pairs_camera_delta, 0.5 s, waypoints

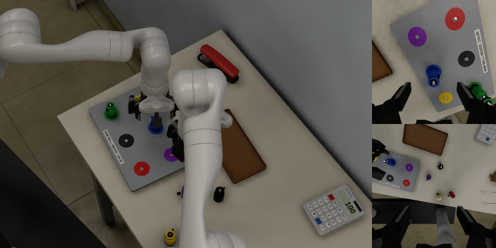R 15 83 1438, -3 49 87, 71 62 -33, 85. L -86 -26 1741, -4 49 87, -100 6 -8, 85. Camera 1594, 3 -49 -87

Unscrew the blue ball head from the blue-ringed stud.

R: position x=+0 y=+0 z=+0 | L: position x=-1 y=+17 z=+31 rotation rx=-0.1 ry=+0.5 rz=-0.3 grip=-60
